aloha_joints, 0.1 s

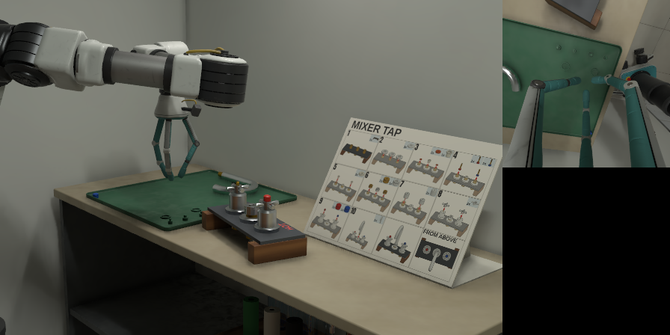R joints 57 80 -59 139 84 -93 -75, 392 -336 111, -1 0 -100, -68 74 0, 24, tips 0 -19 199, 16 9 200, -16 9 200. Torso joints 366. Base. Camera -1253 -1153 571, 91 34 -24, 35 -94 1
[0.989, 1.390, -1.023, 2.425, 1.459, -1.621, -1.312, 0.14, 0.000, -0.019, 0.199, 0.016, 0.009, 0.200, -0.016, 0.009, 0.200, 0.366, 0.000, 0.000, 0.000]

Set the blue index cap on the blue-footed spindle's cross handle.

[1.030, 1.190, -1.095, 2.408, 1.384, -1.682, -1.272, 0.14, 0.000, -0.019, 0.199, 0.017, 0.009, 0.200, -0.016, 0.009, 0.200, 0.366, 0.000, 0.000, 0.000]
